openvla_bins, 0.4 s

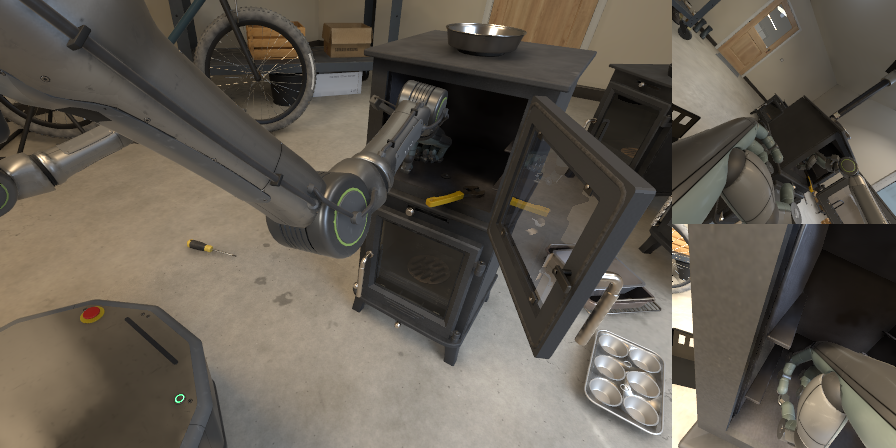R 177 -138 887, -14 66 73, 60 -53 60, 0, tips 13 41 128, 29 64 130, 8 53 82, -12 49 74, -26 49 67. L -228 -227 836, 81 37 -46, -59 46 -67, 19, tips 20 -30 128, 20 -82 130, 7 -51 88, -12 -48 78, -26 -47 71. Camera 921, 3 -81 -59

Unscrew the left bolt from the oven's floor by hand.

128 128 128 128 128 128 12 124 117 130 132 138 131 128 128 128 128 128 128 128 128 128 128 128 128 128 128 128 44 128 128 128 128 128 128 128 128 128 128 128 128 128 128 128
